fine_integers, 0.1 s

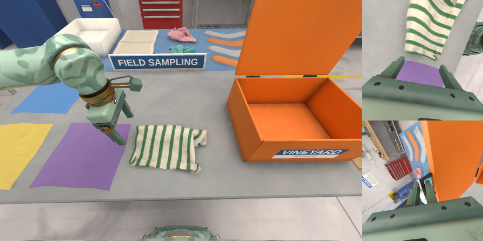R 689 -394 452, 74 17 -65, -66 1 -75, 16. L 411 166 122, 1 -14 -99, -100 0 -1, 90. Base. Head 0 52. Camera 161 0 469, 62 0 -78, 0 -100 0
68851,-39365,45154,-17203,16123,-6067,1556,41075,16648,12238,21590,-21500,1589,8996,0,0,0,-3,8996

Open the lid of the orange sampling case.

69419,-39374,45086,-17180,16118,-6082,1493,41086,16643,12237,21588,-21499,1587,8996,-5,6,2,1,8995
